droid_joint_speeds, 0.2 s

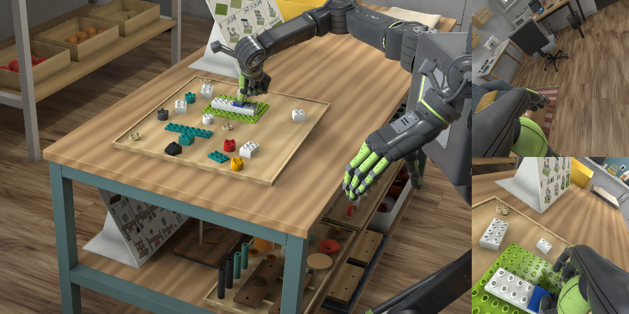R joints 86 75 -98 97 -119 104 -32, 395 -532 35, 13 -7 -99, -54 -84 -2, 25, tips 17 19 106, 16 75 107, 6 43 74, -10 40 66, -21 39 60. L joints 15 100 22 124 97 -84 38, 356 355 293, 0 0 -100, -100 0 0, 96, tips 15 12 123, 21 -106 124, 4 -106 125, -13 -107 122, -28 -104 102. Torso joints 320. Base. Camera 817 1325 912, -19 -85 -49, -98 19 4

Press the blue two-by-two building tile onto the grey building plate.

[0.15, -0.16, 0.13, -0.10, 0.07, 0.26, -0.08, 0.71, -0.006, -0.009, 0.008, 0.000, 0.000, 0.000, 0.000, 0.000, 0.000, 0.000, 0.000, 0.000, 0.000, 0.000, 0.000, 0.03, -0.05, -0.01, 0.00, -0.02, -0.04, -0.02, 0.00, 0.000, 0.000, 0.000, 0.000, 0.000, 0.000, 0.000, 0.000, 0.000, 0.000, 0.000, 0.000, 0.000, 0.000, 0.000, 0.001, 0.000, 0.000, 0.00]
